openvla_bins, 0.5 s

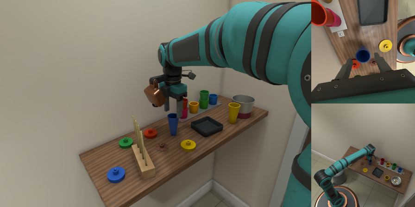R 69 31 739, 6 90 42, 59 31 -74, 64. Base. Camera 458, -6 -90 -42

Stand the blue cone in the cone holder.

129 143 135 128 128 128 142 128 128 128
